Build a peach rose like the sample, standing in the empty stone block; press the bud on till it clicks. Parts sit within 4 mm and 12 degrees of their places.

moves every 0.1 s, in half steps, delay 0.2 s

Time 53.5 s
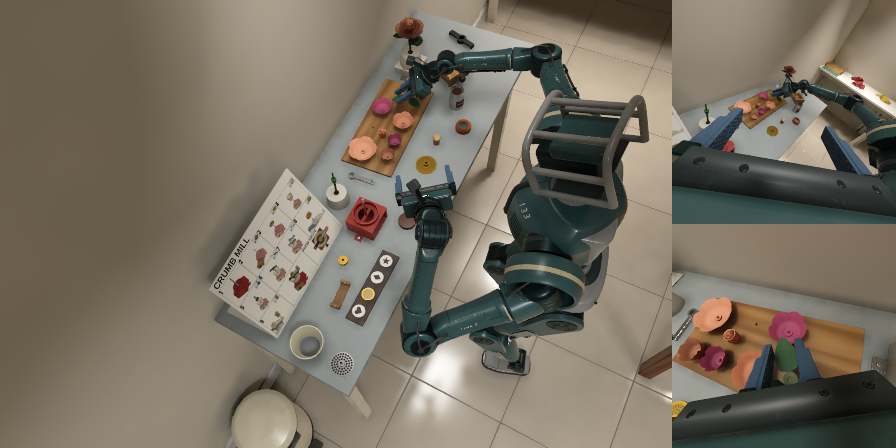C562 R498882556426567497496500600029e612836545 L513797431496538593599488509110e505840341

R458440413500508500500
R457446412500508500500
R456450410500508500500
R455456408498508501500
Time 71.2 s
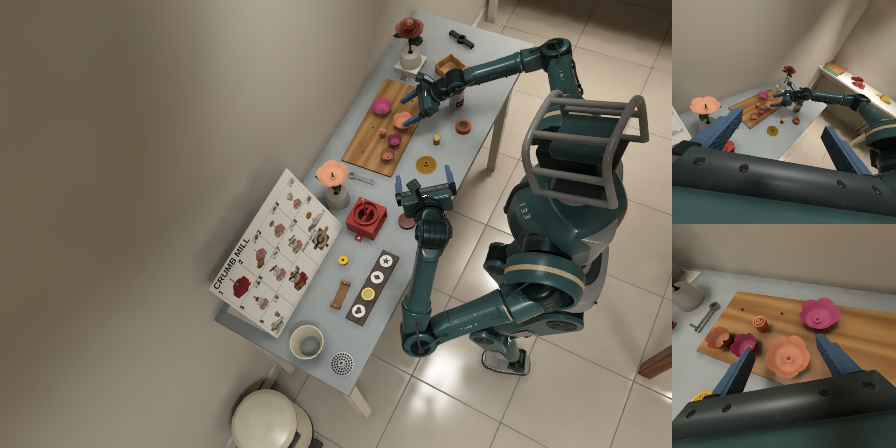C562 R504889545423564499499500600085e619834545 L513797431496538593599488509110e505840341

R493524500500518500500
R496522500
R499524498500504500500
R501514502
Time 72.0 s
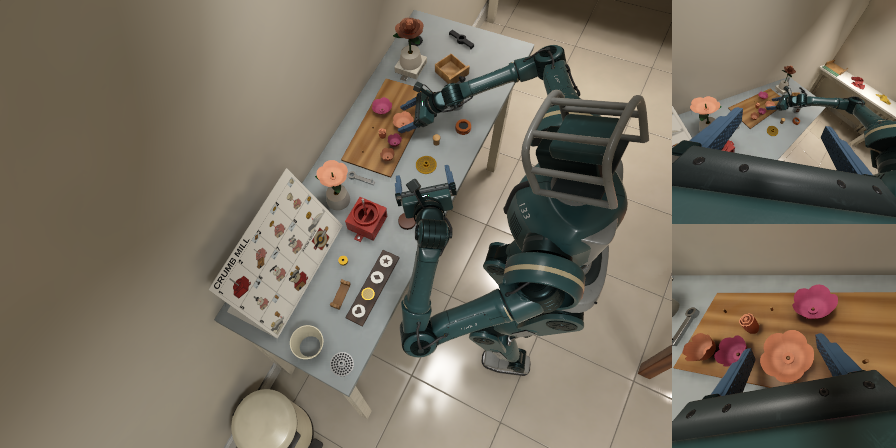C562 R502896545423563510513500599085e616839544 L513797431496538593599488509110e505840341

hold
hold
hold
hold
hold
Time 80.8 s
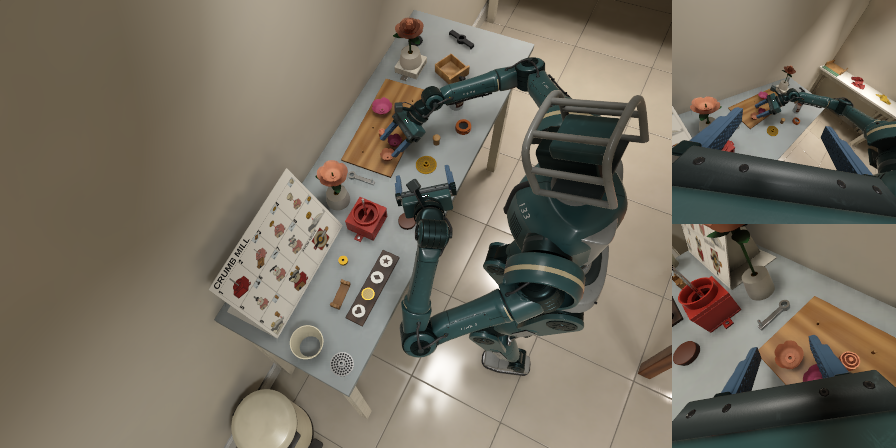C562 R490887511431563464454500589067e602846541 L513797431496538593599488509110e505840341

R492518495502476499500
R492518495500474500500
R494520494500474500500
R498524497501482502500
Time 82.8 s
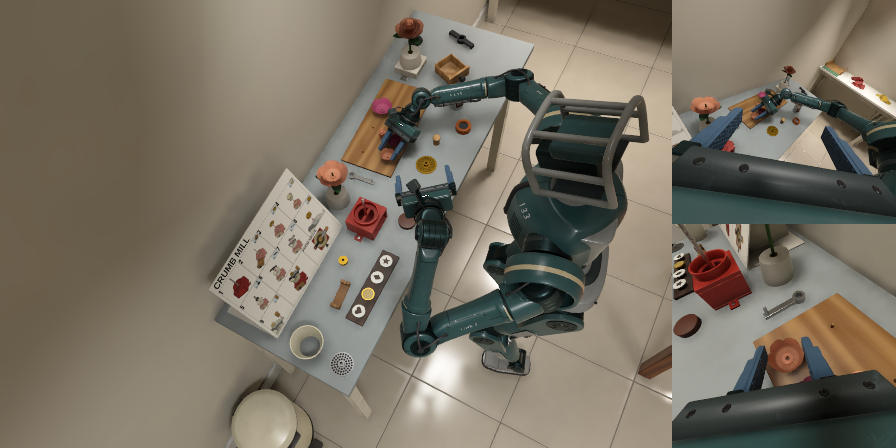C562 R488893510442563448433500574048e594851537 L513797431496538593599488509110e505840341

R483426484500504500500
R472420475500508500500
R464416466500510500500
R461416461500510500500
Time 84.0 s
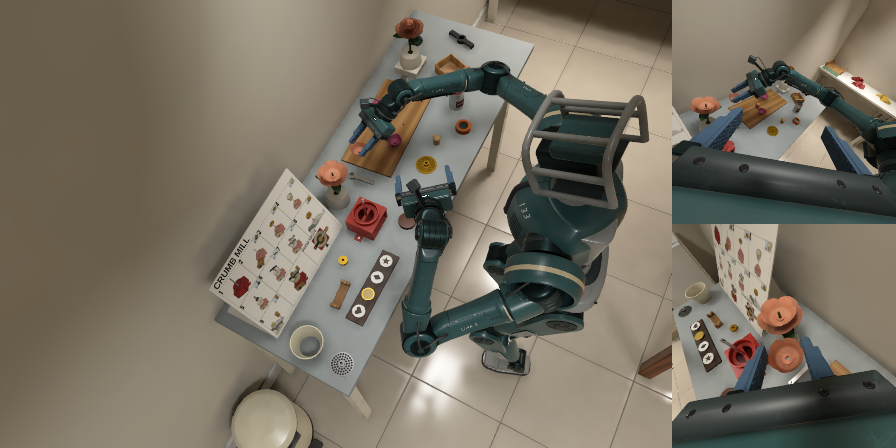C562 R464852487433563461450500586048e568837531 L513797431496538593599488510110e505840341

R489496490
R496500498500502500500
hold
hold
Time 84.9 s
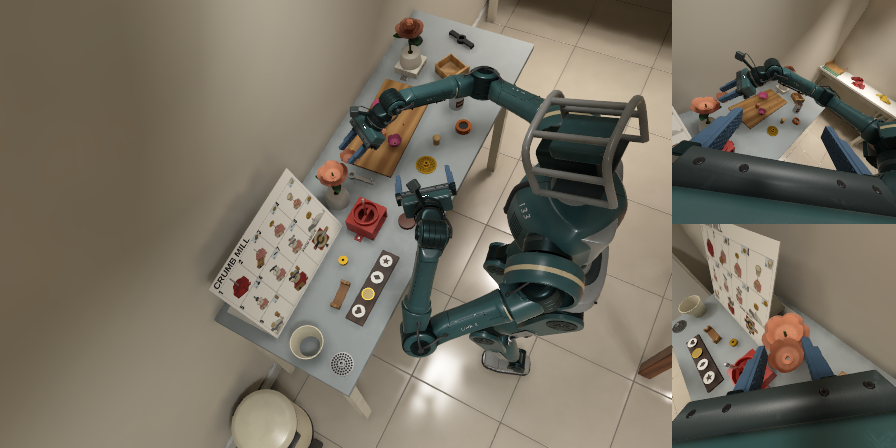C562 R460851482431563465454500589048e565836528 L513797431496538593599488509110e505840341

R462500481
R452502476
R452502476
R458504479
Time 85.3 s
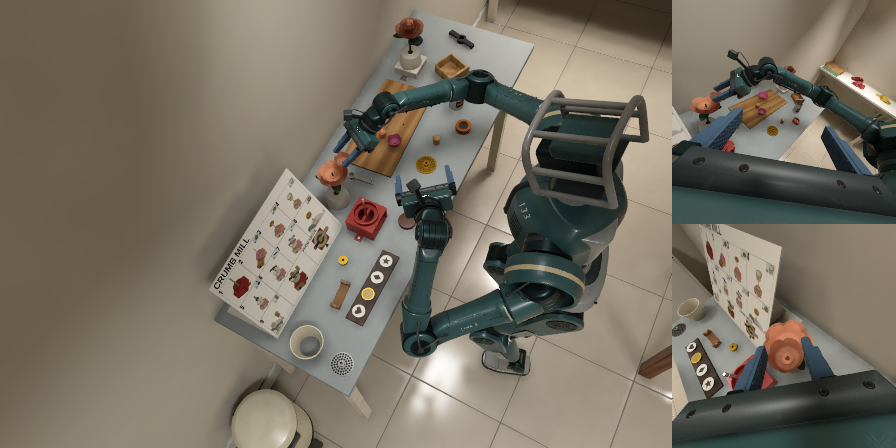C562 R452851479431564464454500589048e558835523 L513797431496538593599488510110e505840341

R474510488
R487516494
R496516498
R500512500
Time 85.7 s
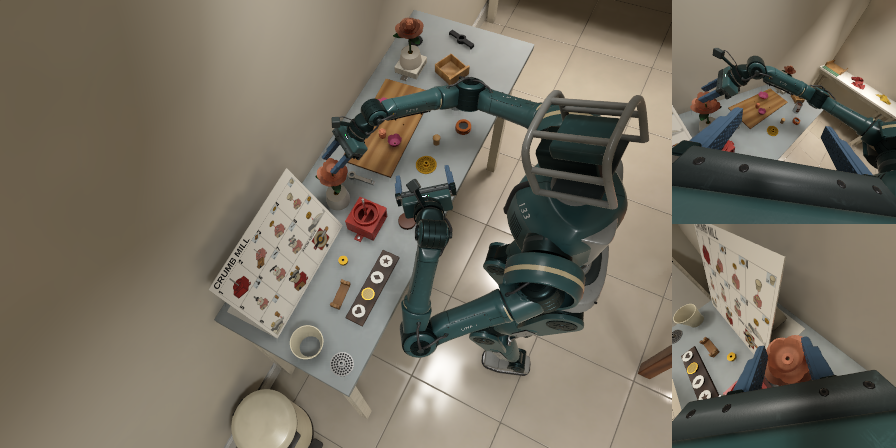C562 R446853476431564465454500589048e553835518 L513797431496538593599488510110e505840341

R500512500
R500514500
R500510500
R500504500
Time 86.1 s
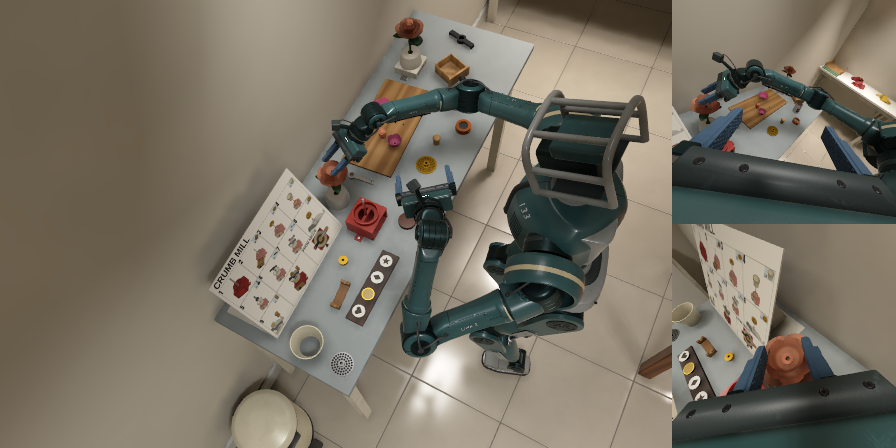C562 R446856475431563465454500589048e554836517 L513797431496538593599488509110e505840341

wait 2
R500510500
R500518500
R498518501
R498510501
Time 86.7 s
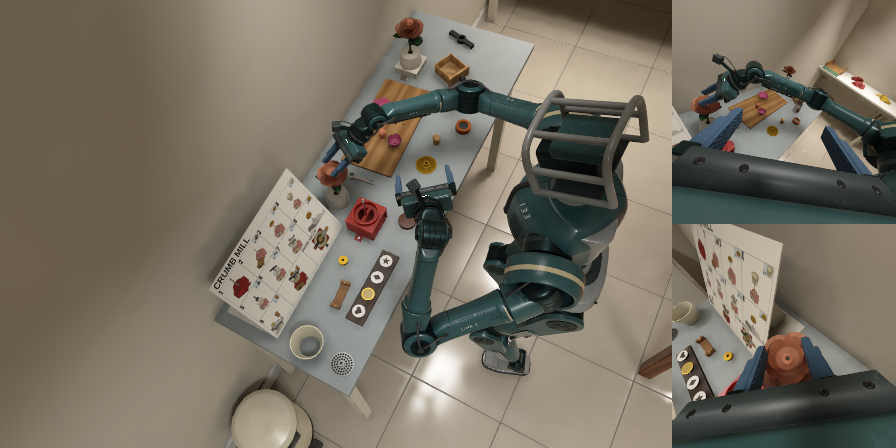C562 R446858475431563465454500589048e554837517 L513797431496538593599488509110e505840341

hold
R500500500500500500510
R500500500500500500508
hold
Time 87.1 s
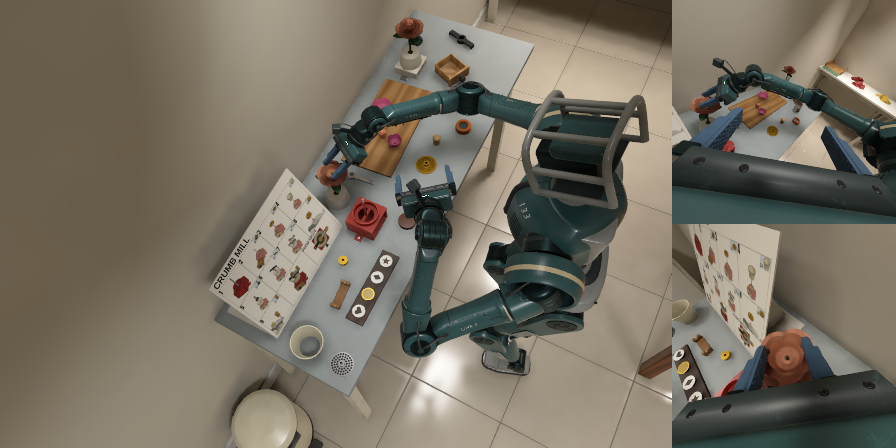C562 R446860476431563465454500589048e554838517 L513797431496538593599488509110e505840341

hold
hold
hold
R504484502
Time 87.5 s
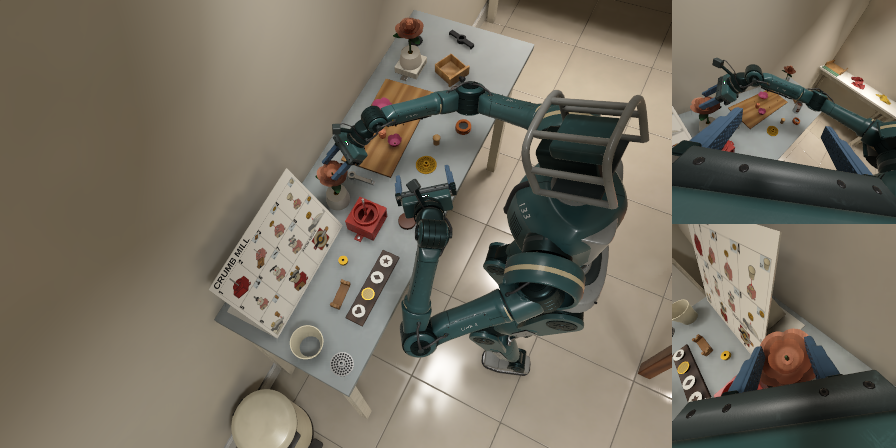C562 R446860476431563465454500589056e554838517 L513797431496538593599488509110e505840341

R510468508500502500494
R522456528500510500500
R536458551500520500500
R549478571498528501500
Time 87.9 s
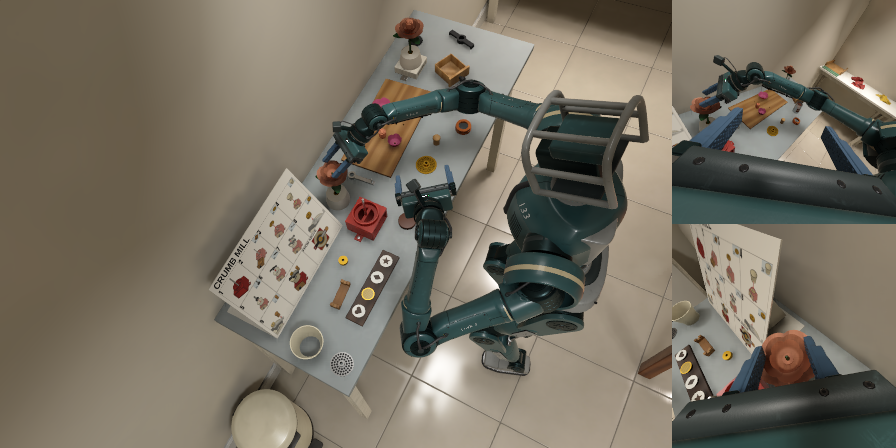C562 R447855477431563466455500590050e556836520 L513797431496538593599488509110e505840341

R555506581499532503500
R556532586500532500500
R555546584500532500500
R554554579500530500500
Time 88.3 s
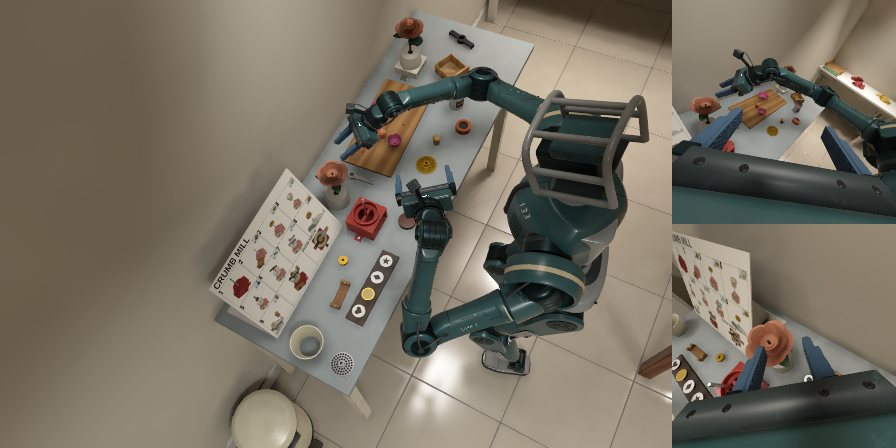C562 R458853492424563481475500597050e569837531 L513797431496538593599488509110e505840341

R552560576500526500500
R551564574500526500500
R550566573500524500500
R550566573500524500500
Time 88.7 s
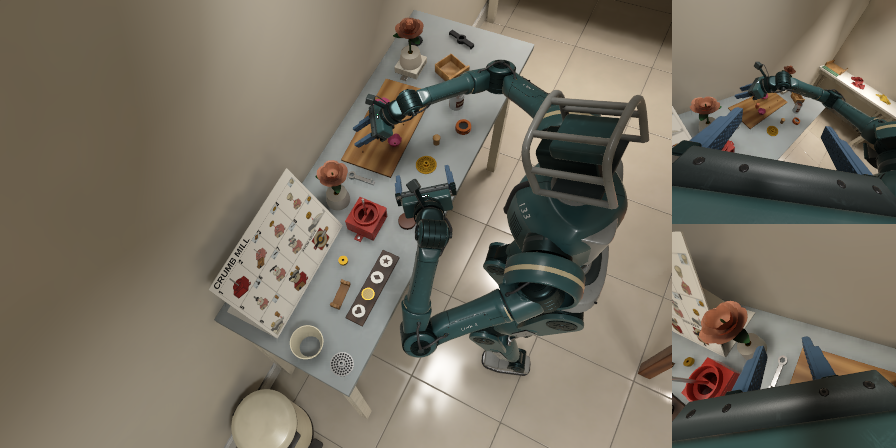C562 R469865510422563498497500600050e583841538 L513797431496538593599488509110e505840341

R549566571500524500500e556508515
R546562566500524500500
R541554559500520500500
R532540544500514500500
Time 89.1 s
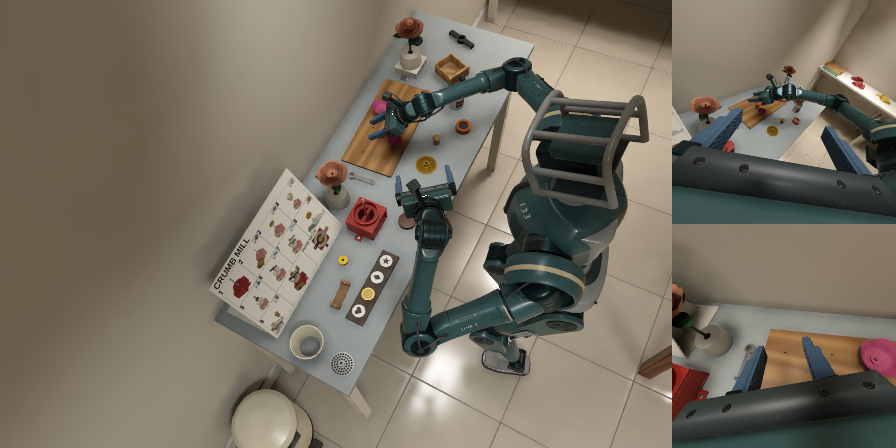C562 R480879525423562512515500599050e595844541 L513797431496538593599488509110e505840341

R521526529500510500500
R508512514
hold
hold
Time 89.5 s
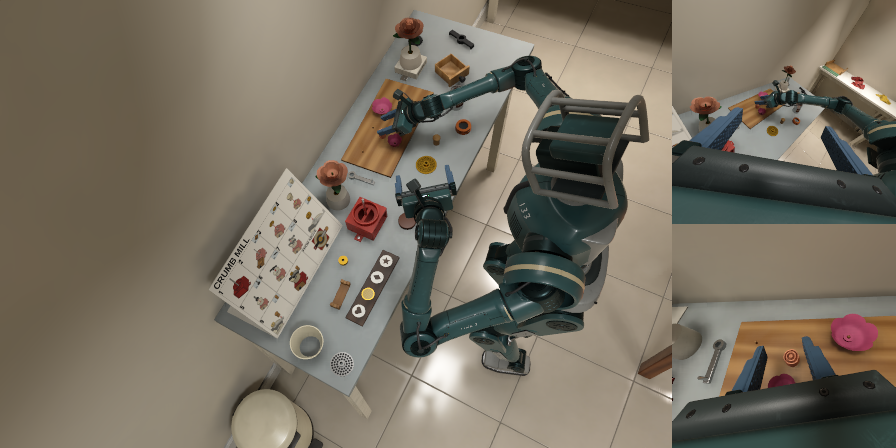C562 R486886533424562519525501597050e600845541 L513797431496538593599488509110e505840341

hold
hold
R497508499500500500490
R494518501
R489530502
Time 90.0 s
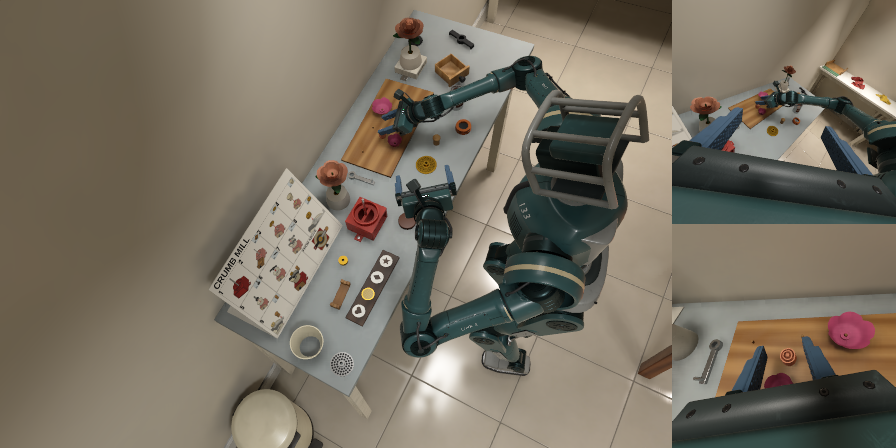C562 R486887533424562519525500597044e600845541 L513797431496538593599488509110e505840341

R489534502
R494530501
R498520501
R500510500
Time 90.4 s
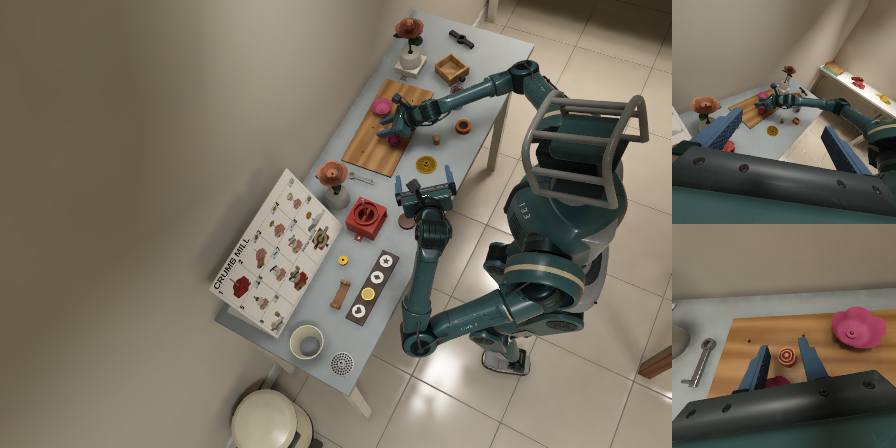C562 R484893534424562519525500597040e598848540 L513797431496538593599488509110e505840341

hold
hold
R500500500502500499478
hold
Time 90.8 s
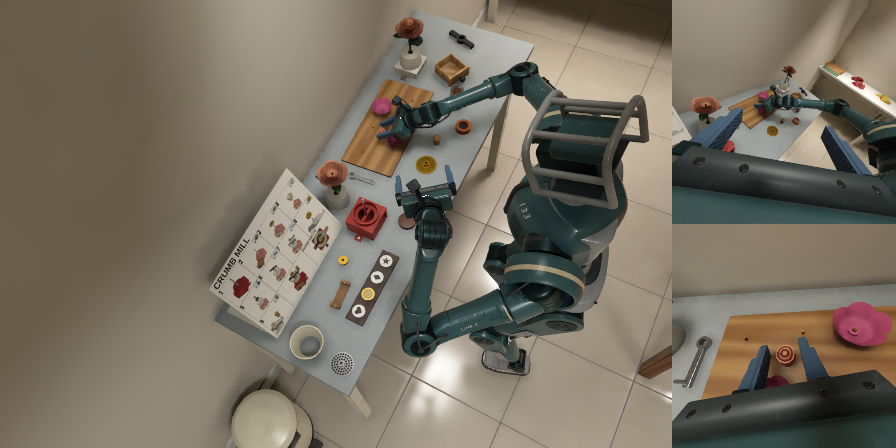C562 R484895534424562519525501597040e598849539 L513797431496538593599488509110e505840341

hold
hold
hold
hold
hold
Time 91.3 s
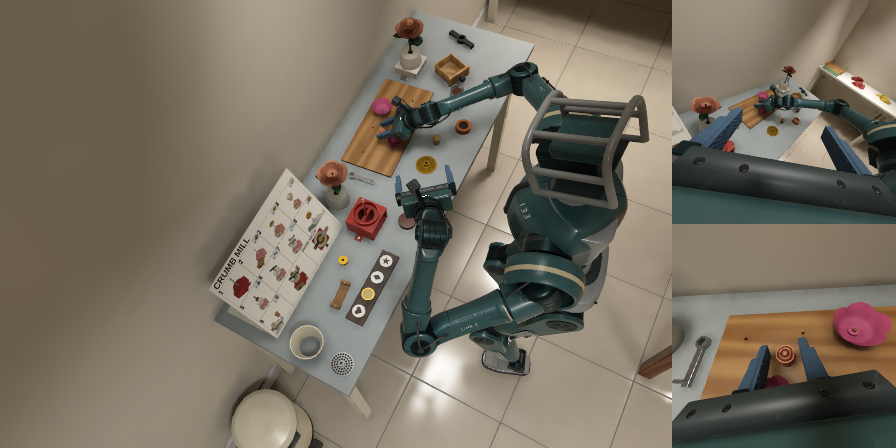C562 R484895534424562520525500597037e598849539 L513797431496538593599488509110e505840341

hold
hold
R500500500500500500491
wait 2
R500484500
R500466500
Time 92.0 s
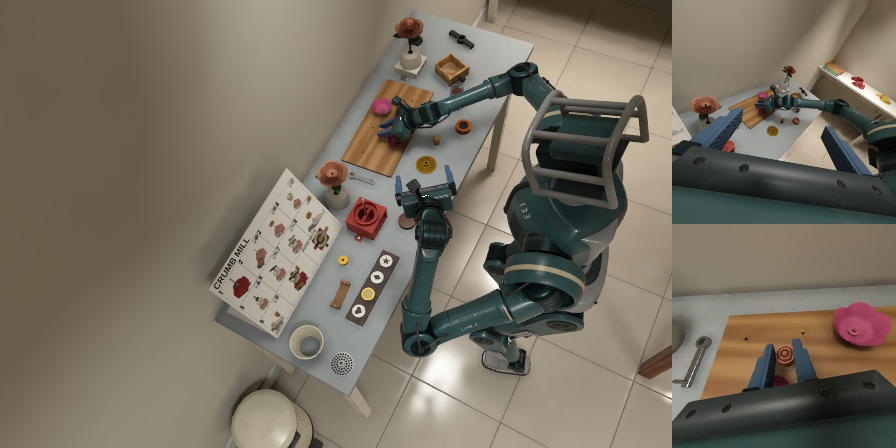C562 R484895534424562520525500597024e598849539 L513797431496538593599488509110e505840341

R497444495498498501500
R492432484498494501500e495470510
R483420468500488500500e485466510
R473416453502482499500
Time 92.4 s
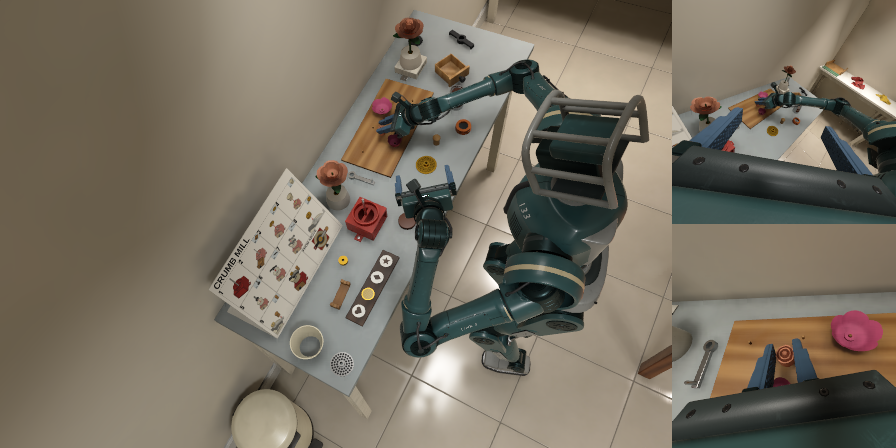C562 R483886533424562518524500597024e598845541 L513797431496538593599488509110e505840341

R468414442500476500500
R467416436500474500500
R464418431500474500500
R462424427500472500500
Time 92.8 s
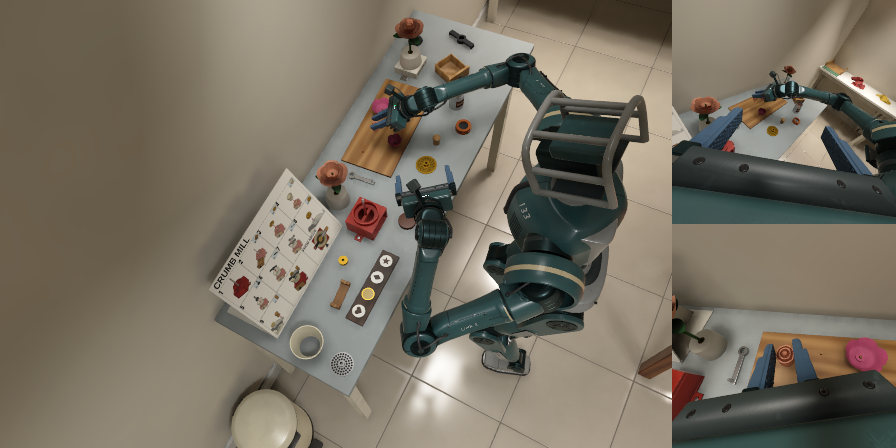C562 R479870524422562510512500599024e593840541 L513797431496538593599488510110e505840341

R459434422498468501500
R454444415498466501500
R453464409500466500500
R455482408500464500500
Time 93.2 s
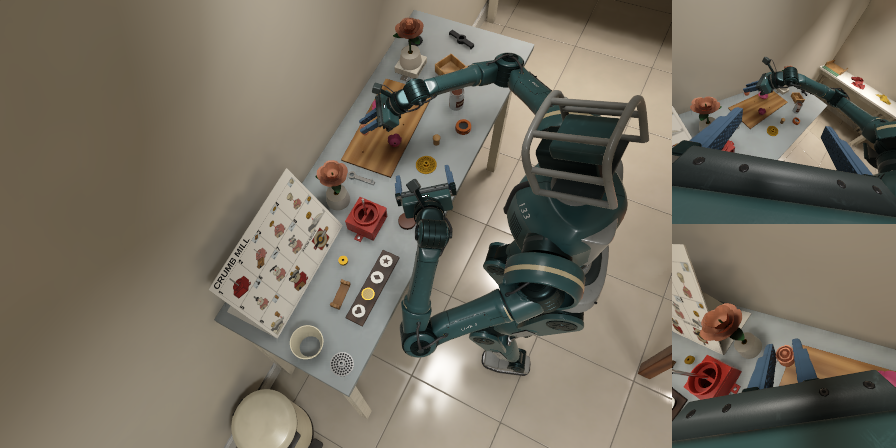C562 R469853507422562490487500599024e579836537 L513797431496538593599488510110e505840341

R458494413500466500500
R462498424501470502500
R472500444500478500500
R482500464500486500500
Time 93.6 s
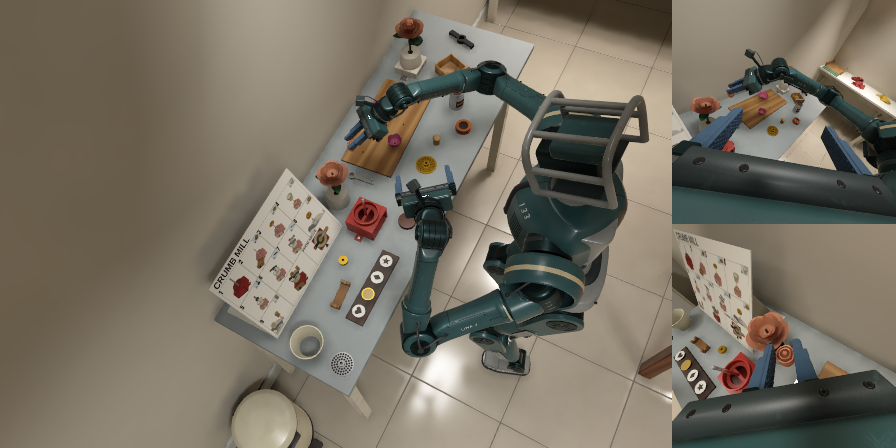C562 R460849487428562471462500593024e566835529 L513797431496538593599488510110e505840341

R492500484
hold
hold
hold
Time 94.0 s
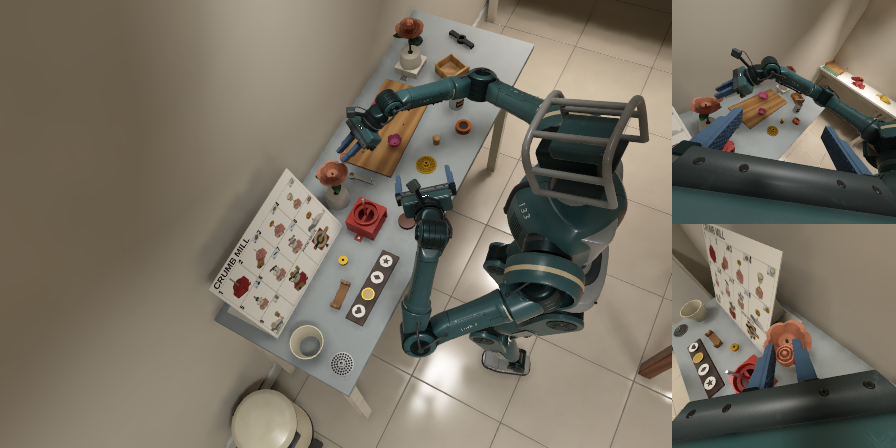C562 R457849481430562464454500589024e562835527 L513797431496538593599488509110e505840341

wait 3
R484500493
R467500485
R452502476
R451506474
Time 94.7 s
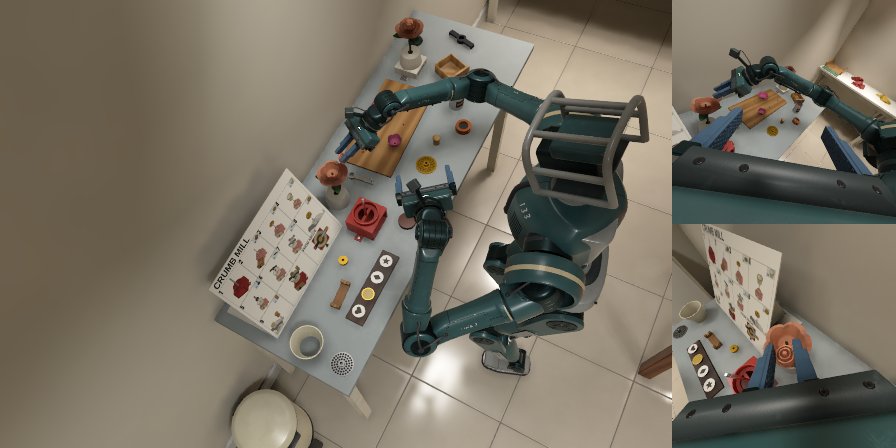C562 R454849480430562464454500589024e561835526 L513797431496538593599488509110e505840341

R465514482
R484520493
R497520499
R500514500
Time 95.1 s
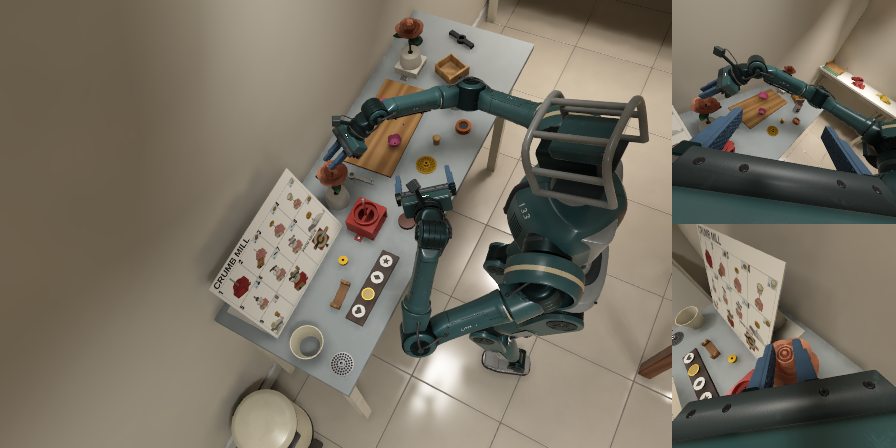C562 R446852476430562464454500589024e554835518 L513797431496538593599488510110e505840341

R499514498
R499516498
hold
hold
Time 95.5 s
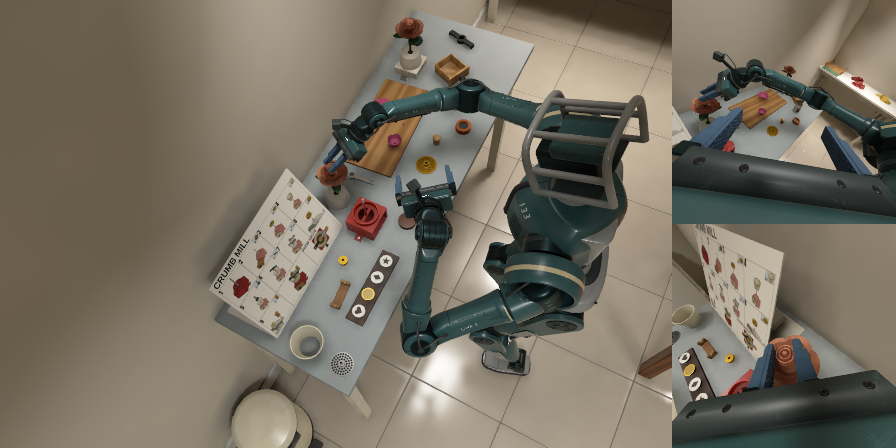C562 R446855475430562464454500589024e554836518 L513797431496538593599488509110e505840341

R501500502
hold
hold
hold
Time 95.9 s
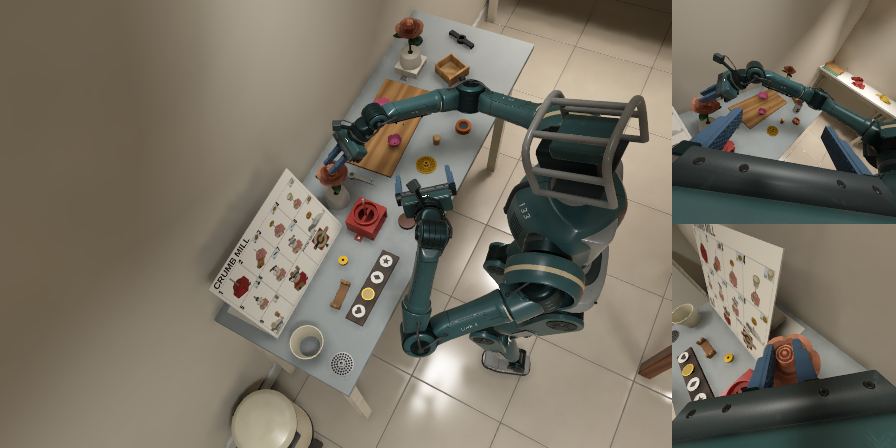C562 R446855475430562464454500589024e554837518 L513797431496538593599488509110e505840341

R498502497
R497504495
R497506495
R496506498
R497506499
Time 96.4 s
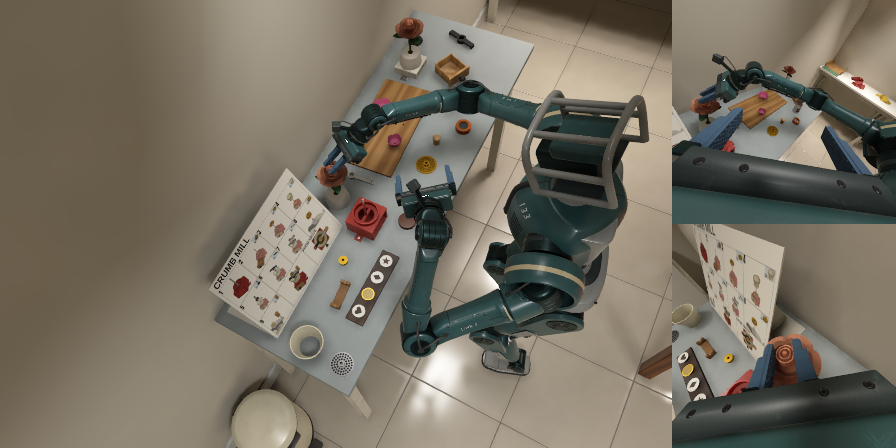C562 R445856475430562464454500589024e554837517 L513797431496538593599488509110e505840341

R500508500
R500508500
R500510500
R500512500
